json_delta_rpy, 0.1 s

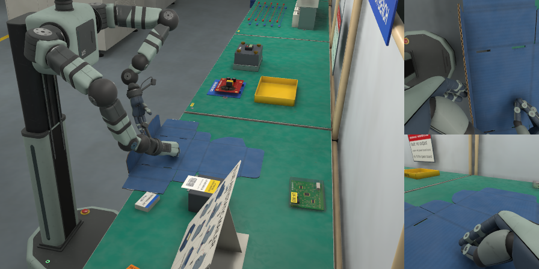R 466 -30 24, -14 74 -66, 98 21 3, 0, tips 11 38 102, 19 42 106, 3 42 105, -9 36 98. L 348 31 104, 68 -64 -35, 26 -24 94, 81, tips 12 10 103, 16 -95 102, 3 -90 105, -10 -90 102. Base. Camera 932 -1543 940, -20 86 -47, 97 23 2

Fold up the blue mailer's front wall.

{"right": {"position": {"x": 0.0, "y": -0.3, "z": 0.0}}, "left": {"position": {"x": 12.5, "y": -0.3, "z": -0.7}, "rotation": {"roll": 0.6, "pitch": 0.9, "yaw": 0.2}, "index": {"index_x": 0.6, "index_y": 1.2, "index_z": 0.7}}}
